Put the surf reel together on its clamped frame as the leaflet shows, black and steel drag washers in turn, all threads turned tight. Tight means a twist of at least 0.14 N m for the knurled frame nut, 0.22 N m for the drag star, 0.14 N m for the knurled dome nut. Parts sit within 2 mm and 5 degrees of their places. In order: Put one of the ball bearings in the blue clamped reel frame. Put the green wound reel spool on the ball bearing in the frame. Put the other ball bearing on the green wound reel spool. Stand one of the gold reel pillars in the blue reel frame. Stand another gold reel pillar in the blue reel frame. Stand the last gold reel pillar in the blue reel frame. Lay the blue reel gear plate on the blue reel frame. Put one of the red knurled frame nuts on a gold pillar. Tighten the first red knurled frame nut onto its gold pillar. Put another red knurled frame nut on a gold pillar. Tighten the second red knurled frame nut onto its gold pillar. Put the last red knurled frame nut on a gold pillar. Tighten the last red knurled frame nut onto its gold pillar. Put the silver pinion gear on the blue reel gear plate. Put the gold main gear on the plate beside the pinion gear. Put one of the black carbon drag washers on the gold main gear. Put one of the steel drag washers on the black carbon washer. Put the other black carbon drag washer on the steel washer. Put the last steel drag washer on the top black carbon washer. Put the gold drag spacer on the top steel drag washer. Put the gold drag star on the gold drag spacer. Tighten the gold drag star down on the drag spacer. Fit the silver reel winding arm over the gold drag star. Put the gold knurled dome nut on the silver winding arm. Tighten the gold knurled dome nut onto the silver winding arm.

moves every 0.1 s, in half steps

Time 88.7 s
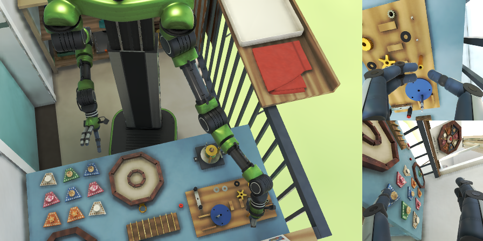C564 R412883402505514401474405485126t500425646i512574647m488574647e390853539 L596901327500600500495500400018t500518629i512483631m488483631e550839417

L502542504
L500530503
hold
hold
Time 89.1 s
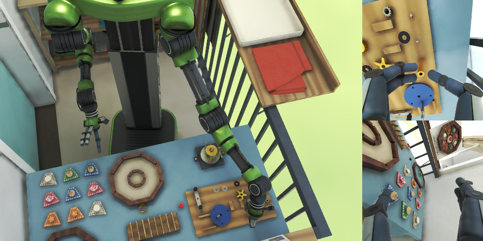C564 R412883402505515401474405485126t500425646i512574647m488574647e390853539 L596906327500600500495500400018t500518629i512483631m488483631e550838416

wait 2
Lt500495500i500505500m500505500
hold
Lt500495500i500505500m500505500
Lt500495500i500505500m500505500
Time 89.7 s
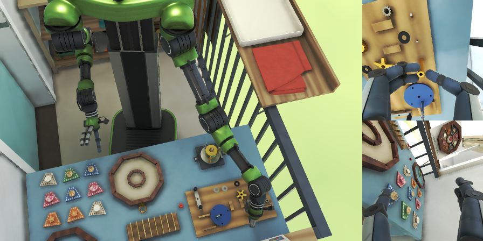C564 R412883402505515401474405485126t500425646i512574647m488574647e390853539 L596906327500600500495500400009t500513629i512488631m488487631e550838416

Lt500495500i500505500m500505500
Lt500495500i500505500m500505500
Lt500501500i500501500m500505500
Lt500499499i500502499m500501499
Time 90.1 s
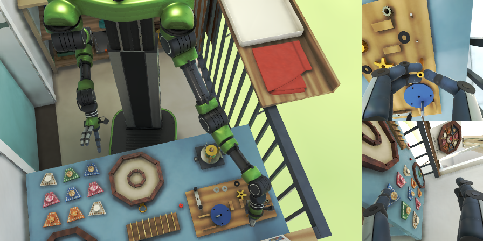C564 R412883402505515401474405485126t500425646i512574647m488574647e390853539 L596906327500600500495500400001t500510630i512491632m488492631e550838416

Lt500498498i500502498
hold
Lt500497499i500502499
hold
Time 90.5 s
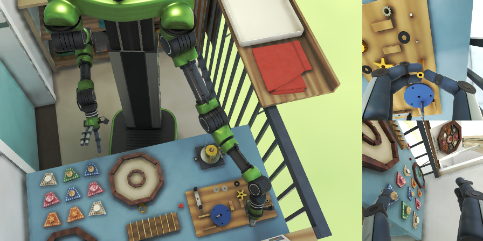C564 R412883402505515401474405485126t500425646i512574647m488574647e390853539 L596906327500600500495500400001t500509629i512491631m488492630e550838416

Lm500501500
Li500503499
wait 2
L500482500
L497464503
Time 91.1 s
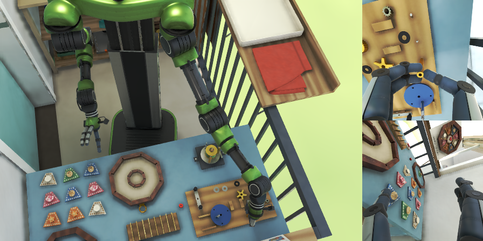C564 R412883402505515401474405485126t500425646i512574647m488574647e390853539 L596906327500600500495500400000t500509629i512491631m488492631e550838417

L489446520500502500500
L475438542500506500500
L459442571500508500500
L447450593500510500500
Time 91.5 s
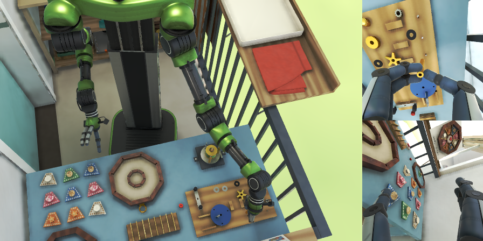C564 R412883402505515401474405485126t500425646i512574647m488574647e390853539 L593897332500600500493500400000t500509629i512491631m488492630e547845422

L439458607501512501500
L435464614501512501500
L434466616501514501500
L434470616501514501500
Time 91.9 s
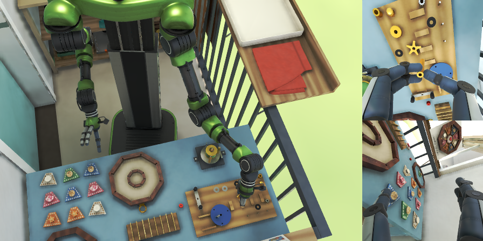C564 R412883402505514401474405485126t500425646i512574647m488574647e390853539 L584890349501600499487499401000t500509629i512491631m488492630e539858435

L434470616501514501500
L434470616501514501500
L434470616501514501500
L432470614501514501500
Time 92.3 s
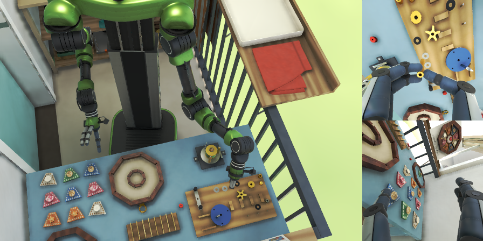C564 R412883402505514401474405485126t500425646i512574647m488574647e390853539 L573885367500600499480499402000t500509629i512491631m488492630e532866448

L432470614503512500500
L432470614503512500500
L432470614501514501500
L435472614501514501500
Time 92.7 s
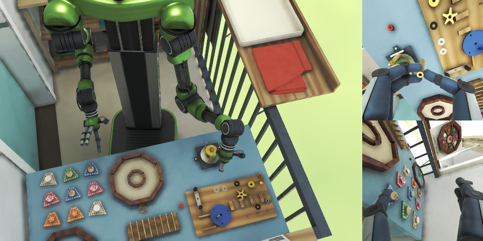C564 R412883402505514401474405485126t500425646i512574647m488574647e390853539 L563880384501600499473500404000t500509629i512491631m488492630e524871460

L435474614501514501500
L435476614501514501500
L435480609503512503500
L442488599503512503500
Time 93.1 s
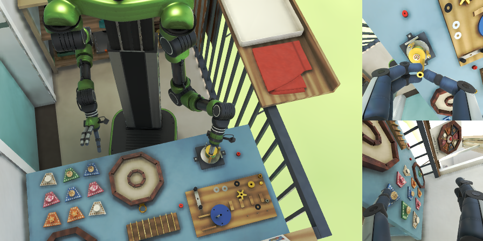C564 R412883402505514401474405485126t500425646i512574647m488574647e390853539 L553876402501600499466499406000t500509629i512491631m488492630e516874472

L459508571
L475524542
L489528520
L496522507
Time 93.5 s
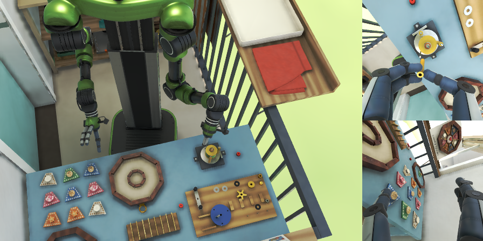C564 R412883402505514401474405485126t500425646i512574647m488574647e390853539 L548877411500600500463500407000t500509629i512491631m488492630e509874479

hold
hold
hold
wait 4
L500502500
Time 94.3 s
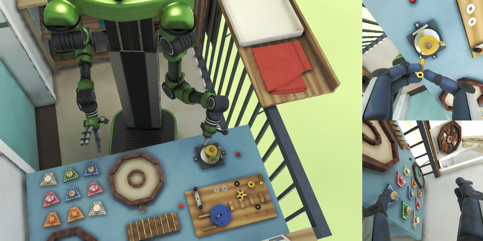C564 R412883402505514401474405485126t500425646i512574647m488574647e390853539 L547879411500600500463500407000t500509629i512491631m488492630e509874480

Li500503498m500500501
hold
hold
L500506500503500497500
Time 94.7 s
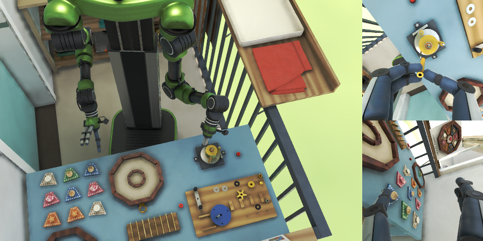C564 R412883402505514401474405485126t500425646i512574647m488574647e390853539 L548879411500600500463500407000t500509629i512491631m488492631e509874480

L501510501505500494500
L503512500508500491500
L503514503507500493500
L501516501
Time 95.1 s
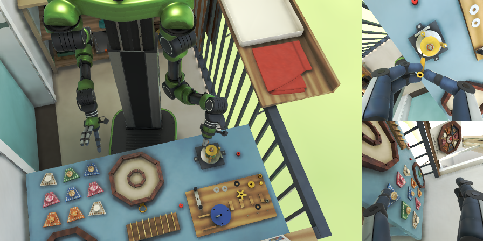C564 R412883402505514401474405485126t500425646i512574647m488574647e390853539 L548880412503600504463505407000t500509629i512491631m488492631e509874480

L501518501503500497500
L501518501
L501516501
L501514501
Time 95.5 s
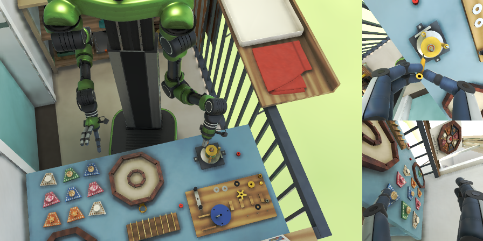C564 R412883402505514401474405485126t500425646i512574647m488574647e390852539 L548882412504600505463506407000t500509629i512492630m488492631e508874481

L500502500m500501498
hold
hold
hold
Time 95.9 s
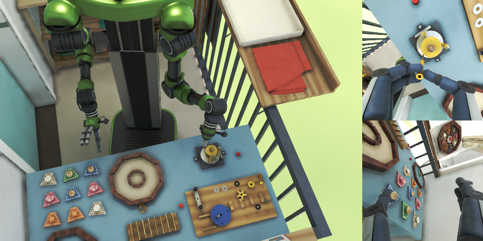C564 R412883402505514401474405485126t500425646i512574647m488574647e390853539 L548882412504600505463506407000t500509629i512492630m488492630e508874481

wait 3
L500504500
L501508501
hold
hold
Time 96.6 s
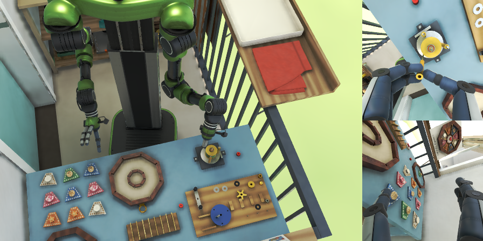C564 R412883402505514401474405485126t500425646i512574647m488574647e390853539 L548883412504600505463506407000t500509629i512492630m488492630e508874482

hold
hold
L500518500
L500534500501500501500
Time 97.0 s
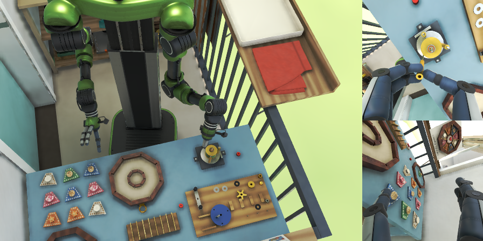C564 R412883402505514401474405485126t500425646i512574647m488574647e390853539 L548884412504600505463506407000t500509629i512492630m488492630e508874482

L499552501
L499562501
L499570501
L500572500
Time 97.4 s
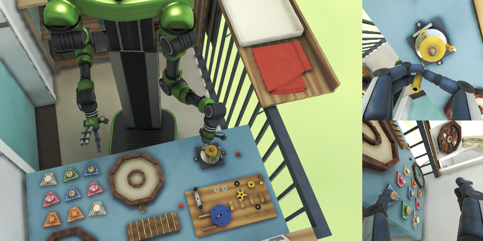C564 R412883402505514401474405485126t500425646i512574647m488574647e390853539 L548894412504600506463507407000t500508629i512494629m488492630e504874486

L501564501
L500548500
L499530501
hold
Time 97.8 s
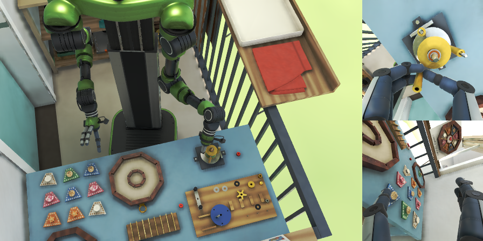C564 R412883402505514401474405485126t500425646i512574647m488574647e390853539 L548900412504600506463507407000t500508629i512494629m488493629e503873488

L500508503
hold
hold
hold
Li500499501
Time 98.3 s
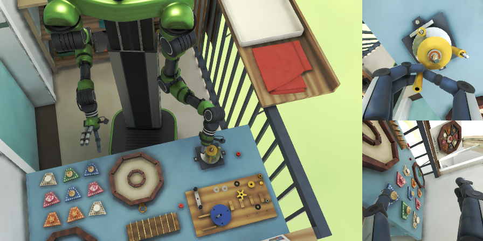C564 R412883402505514401474405485126t500425646i512574647m488574647e390853539 L548901412504600506463507407000t500509629i512494629m488493629e502873488

Lt500501500i500497501m500498501
Lt500505500i500493501m500494501
Lt500508500i500490501m500491501
Lt500507500m500491501
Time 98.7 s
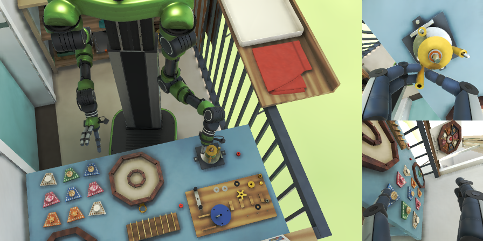C564 R412883402505514401474405485126t500425646i512574647m488574647e390853539 L548901412504600506463507407010t500514629i512487630m488487630e502873489

Li500494501
hold
Li500499500
hold
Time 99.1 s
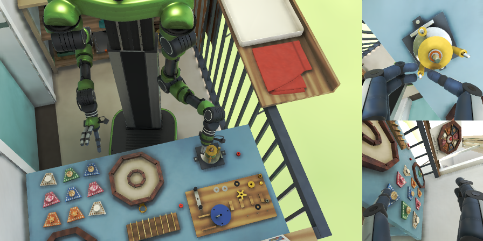C564 R412883402505514401474405485126t500425646i512574647m488574647e390853539 L548901412504600505463506407016t500517629i512484630m488484630e502873489

hold
Lm500501500
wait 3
L500480500
L504458498
L525434488500490500500
L551424477500480500500
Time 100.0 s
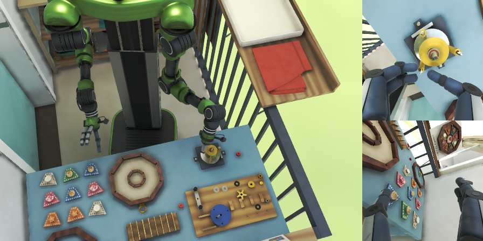C564 R412883402505514401474405485126t500425646i512574647m488574647e390853539 L549895412504600505464506407016t500517629i512484630m488484630e504874486

L583430463500468500500
L609442453500462500500
L625456447500458500500
L634466444500458500500
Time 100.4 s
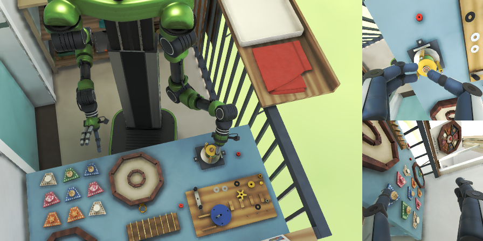C564 R412883402505514401474405485126t500425646i512574647m488574647e390853539 L564885405502600506482506402016t500517629i512484630m488484630e516874473

L635474442500458500500
L631482444500460500500
L609500453500466500500
L581518466500474497500
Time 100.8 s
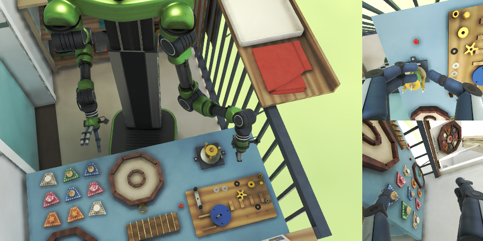C564 R412883402505514401474405485126t500425646i512574647m488574647e390852539 L584882396500600507503507400016t500517629i512484630m488484630e530870460

L546522480500484497500
L522516491
hold
hold
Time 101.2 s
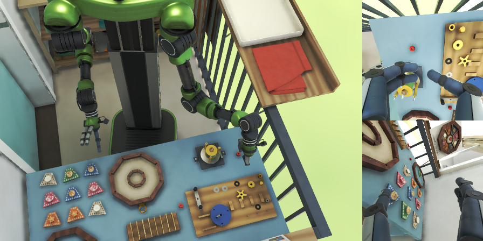C564 R412883402505514401474405485126t500425646i512574647m488574647e390852539 L590884394500600507510507401016t500517629i512484630m488484630e533869458

hold
hold
B502496496
B506486483
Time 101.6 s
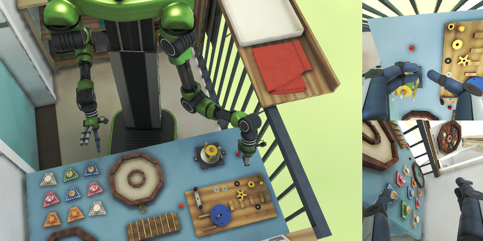C564 R410883402504514401474405485126t500425646i512574647m488574647e390853539 L589885392500600507509506401016t500517629i512484630m488484630e532869458

B511471466
B516458451
B518451443
B518450442
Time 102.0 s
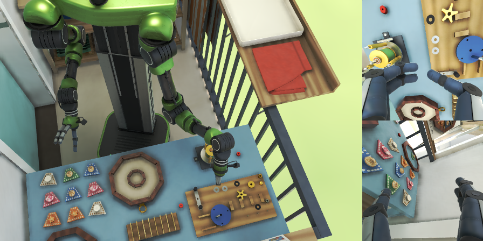C564 R377883404489515402472405489126t500425646i512574647m488574647e380852542 L552884367502600507494507400016t500517629i512484630m488484630e509869443

B517454447
B514465458
B508479474
hold
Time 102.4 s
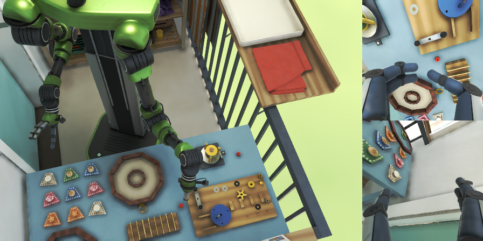C564 R353883408479515403471405492126t500425646i512574647m488574647e370852546 L523884353503600507484507402016t500517629i512484630m488484630e486869431

hold
hold
hold
hold
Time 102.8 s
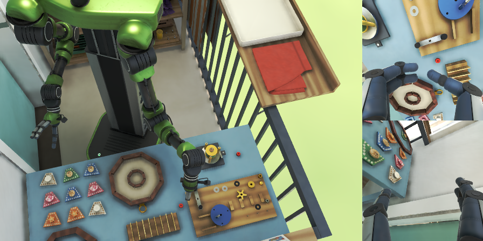C564 R355883408479514403471405492126t500425646i512574647m488574647e370852546 L525885353502600506484507401016t500517629i512484630m488484630e486869431

hold
hold
hold
hold
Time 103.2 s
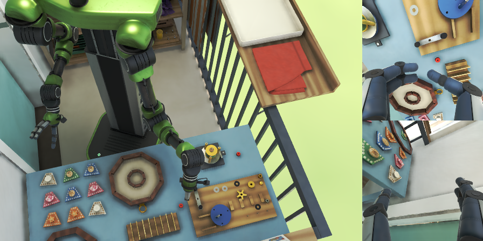C564 R355883408479514403471405492126t500425646i512574647m488574647e370853546 L525885353502600506484507401016t500517629i512484630m488484630e486869431

hold
hold
L508484494500496500500t500501500i500499500m500499500
L522474482500492503500
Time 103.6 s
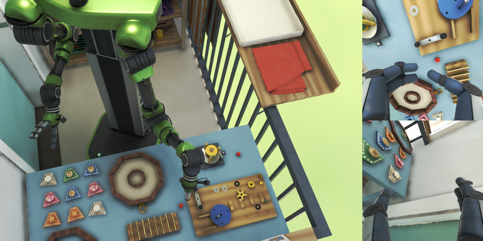C564 R354883408479514403471405492126t500425646i512574647m488574647e370853546 L526883352502600506486507401017t500518629i512483630m488484630e487868429

L552480458500480506500
L578502436499470507500m500499500
L597522421500464508500
L606534415498460509500
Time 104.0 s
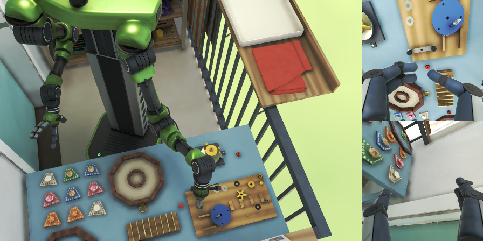C564 R355883408479514403471405492126t500425646i512574647m488574647e370852546 L537884343497600507500507400018t500518629i512483631m488483631e493865422

L607538414498458509500
L607542414496458507500
L603546418496460507500
L593550426496462507500
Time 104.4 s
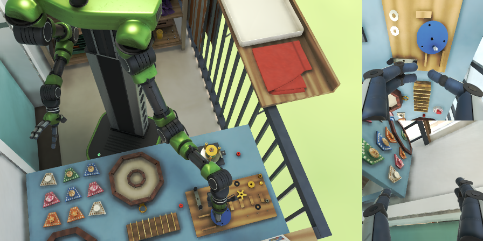C564 R355883408479514403471405492126t500425646i512574647m488574647e370852546 L554890329490599505522507403018t500518629i512483631m488483631e503856412

L567552448496472504500
L538550470
L517540488497492500500
L506526497
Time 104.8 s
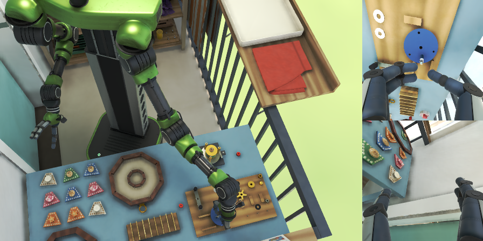C564 R355883408479515403471405492126t500425646i512574647m488574647e370853546 L560897324488599503531506405018t500518629i512483631m488483631e508850407

L500514500499498499500
hold
hold
L500502500
hold
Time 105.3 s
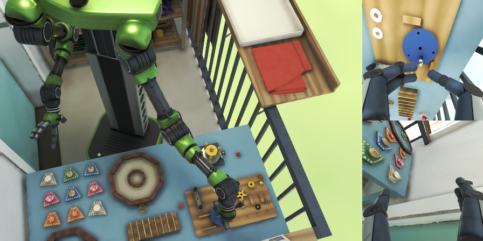C564 R355883408479514403471405492126t500425646i512574647m488574647e370853546 L560898324489599502531506405018t500518629i512483631m488483631e508850407

hold
hold
L500518503
L500536503
L499550504
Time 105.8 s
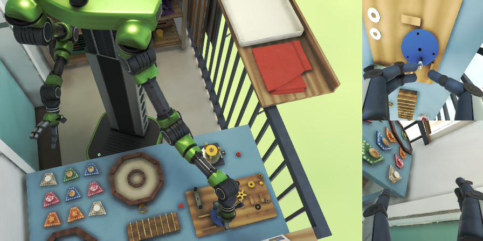C564 R355883408479514403471405492126t500425646i512574647m488574647e370853546 L560901324489599502531506405018t500518629i512483631m488483631e508850407

L496556504
L494558503
L492560503
L493554502
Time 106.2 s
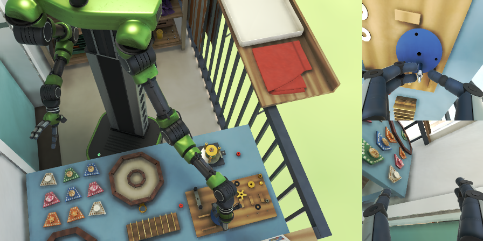C564 R355883408479514403471405492126t500425646i512574647m488574647e370853546 L560910324488599502531506405018t500518629i512483631m488483631e508851408

L493546502
L496530502
hold
hold
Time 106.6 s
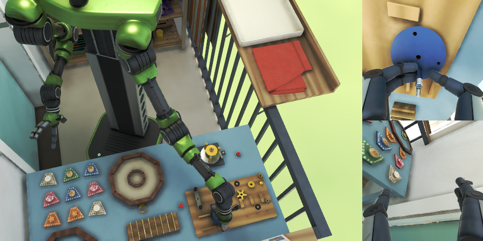C564 R355883408479514403471405492126t500425646i512574647m488574647e370853546 L559915324488599502531506405018t500518629i512483631m488483631e507851408

hold
hold
Lt500496500i500504500m500504500
Lt500495500i500505500m500505500
Lt500495500i500505500m500505500
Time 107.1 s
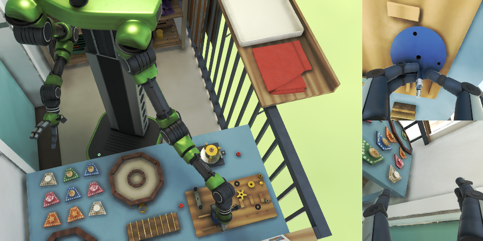C564 R355883408479514403471405492126t500425646i512574647m488574647e370853546 L559915325489599502531506405011t500514629i512486631m488486631e507851408

Lt500495500i500505500m500505500
Lt500495500i500505500m500505500
Lt500495500i500505500m500505500
Lt500495500i500505500m500505500
